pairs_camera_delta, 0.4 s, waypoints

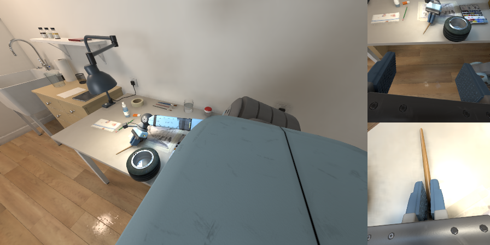R -311 127 765, -53 84 12, -64 -49 59, 10. L -529 181 238, 38 -21 90, 86 44 -26, 94. Camera 1355, 0 -77 -63

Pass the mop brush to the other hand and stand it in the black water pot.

R: position x=+0 y=-6 z=-6 grip=-9 | L: position x=+8 y=-4 z=+11 rotation rx=+0.0 ry=+0.4 rz=+0.3 grip=-40
